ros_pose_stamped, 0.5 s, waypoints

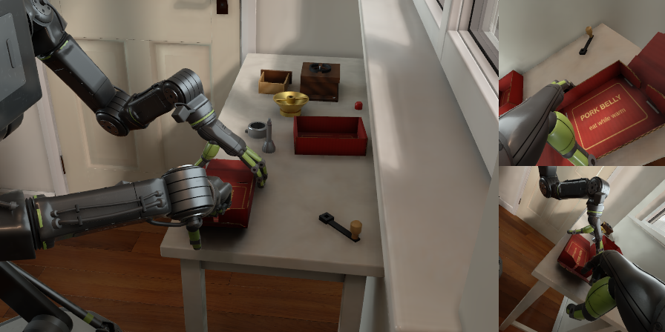R 503 -120 84, -1 25 -97, -5 97 25, 42, tips 15 7 124, 15 84 126, 6 44 74, -10 40 66, -22 39 59. L 495 116 25, -6 -16 -99, -100 -5 7, 96, tips 16 35 108, 21 -126 111, 4 -127 112, -13 -125 109, -29 -119 90. Base. Camera 719 -895 663, -14 85 -50, 99 17 0
right_pose: {position: {x: 0.5031, y: -0.1204, z: 0.0845}, orientation: {x: 0.028, y: -0.992, z: -0.127, w: 0.003}}
right_gripper: {position: 0.0416}
right_thumb: {thumb_x: 0.0153, thumb_y: 0.0073, thumb_z: 0.1244}
right_index: {index_x: 0.0154, index_y: 0.0841, index_z: 0.1255}
right_middle: {middle_x: 0.0061, middle_y: 0.0437, middle_z: 0.0740}
right_ring: {ring_x: -0.0099, ring_y: 0.0405, ring_z: 0.0658}
right_little: {little_x: -0.0217, little_y: 0.0391, little_z: 0.0594}
left_pose: {position: {x: 0.4950, y: 0.1157, z: 0.0253}, orientation: {x: 0.723, y: -0.686, z: 0.031, w: 0.080}}
left_gripper: {position: 0.0960}
left_thumb: {thumb_x: 0.0158, thumb_y: 0.0352, thumb_z: 0.1080}
left_index: {index_x: 0.0212, index_y: -0.1258, index_z: 0.1107}
left_middle: {middle_x: 0.0040, middle_y: -0.1268, middle_z: 0.1117}
left_ring: {ring_x: -0.0127, ring_y: -0.1250, ring_z: 0.1093}
left_little: {little_x: -0.0285, little_y: -0.1192, little_z: 0.0902}
base: {forward: 0.0000, left: 0.0000, turn_left: 0.000}

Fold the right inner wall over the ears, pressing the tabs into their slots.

right_pose: {position: {x: 0.5047, y: -0.1258, z: 0.0530}, orientation: {x: 0.027, y: -0.987, z: -0.158, w: 0.005}}
right_gripper: {position: 0.0327}
right_thumb: {thumb_x: 0.0153, thumb_y: 0.0139, thumb_z: 0.1244}
right_index: {index_x: 0.0154, index_y: 0.0770, index_z: 0.1255}
right_middle: {middle_x: 0.0061, middle_y: 0.0437, middle_z: 0.0745}
right_ring: {ring_x: -0.0099, ring_y: 0.0407, ring_z: 0.0666}
right_little: {little_x: -0.0215, little_y: 0.0391, little_z: 0.0594}
left_pose: {position: {x: 0.4936, y: 0.1151, z: 0.0144}, orientation: {x: 0.723, y: -0.686, z: 0.038, w: 0.075}}
left_thumb: {thumb_x: 0.0149, thumb_y: 0.0314, thumb_z: 0.1102}
left_index: {index_x: 0.0212, index_y: -0.1251, index_z: 0.1103}
left_ring: {ring_x: -0.0128, ring_y: -0.1255, ring_z: 0.1092}
left_little: {little_x: -0.0290, little_y: -0.1180, little_z: 0.0915}
base: {forward: 0.0001, left: -0.0004, turn_left: 0.000}
